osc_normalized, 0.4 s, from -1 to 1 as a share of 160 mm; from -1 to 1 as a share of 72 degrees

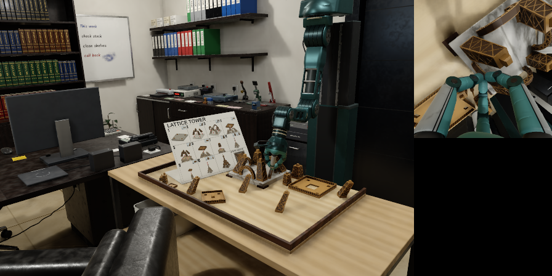R 436 12 89, -17 -29 -94, -86 -41 28, 3, tips 0 -8 151, 11 6 151, -7 4 151. Base. Camera 1535 806 594, -64 -72 -26, -74 68 -4

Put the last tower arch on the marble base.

[0.000, 0.000, 0.000, 0.000, 0.000, 0.000, 0.63, 0.000, -0.072, 0.011, 0.061, 0.038, 0.016, -0.070, 0.038, 0.018, 0.000, 0.000, 0.000]
